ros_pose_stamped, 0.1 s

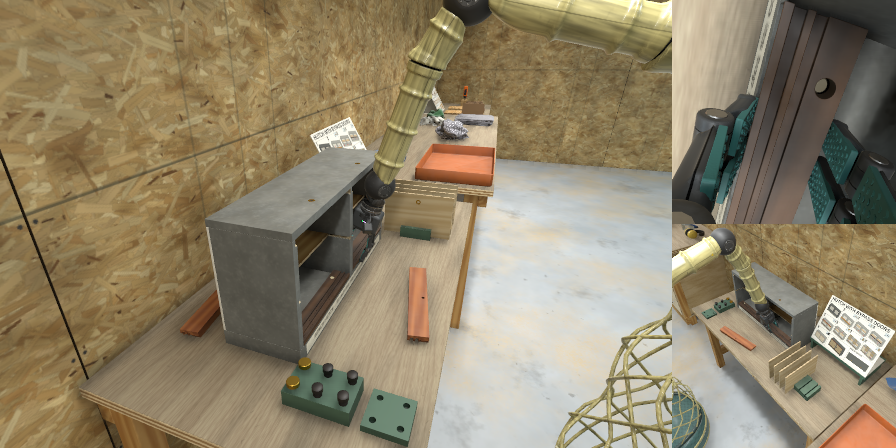R 815 -376 69, 30 -7 -95, 93 -21 31, 50. Base. Camera 699 653 632, 15 -90 -42, -99 -16 -1
pose: {position: {x: 0.8151, y: -0.3763, z: 0.0691}, orientation: {x: 0.772, y: 0.617, z: 0.096, w: 0.121}}
gripper: {position: 0.0496}
base: {forward: 0.0000, left: 0.0000, turn_left: 0.000}

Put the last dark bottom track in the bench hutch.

pose: {position: {x: 0.8152, y: -0.3767, z: 0.0667}, orientation: {x: 0.771, y: 0.617, z: 0.095, w: 0.123}}
gripper: {position: 0.0398}
